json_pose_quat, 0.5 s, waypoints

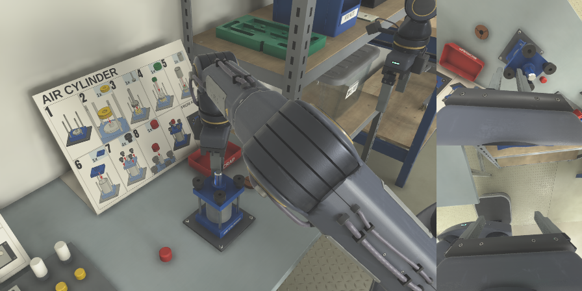R 329 -235 206, 0 0 -100, 0 -100 0, 110. L 530 164 134, 0 0 -100, -53 85 0, 30. Base. Camera 141 588 650, 53 -58 -62, -74 -67 -1
{"right": {"position": [0.329, -0.235, 0.206], "rotation": [0.000, 1.000, 0.000, -0.001], "gripper": 0.110}, "left": {"position": [0.530, 0.164, 0.134], "rotation": [0.001, 0.277, -0.961, 0.000], "gripper": 0.030}, "base": [0.000, 0.000, 0.000]}

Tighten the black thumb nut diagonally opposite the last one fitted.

{"left": {"position": [0.530, 0.164, 0.159], "rotation": [0.002, 0.316, -0.949, 0.000]}}
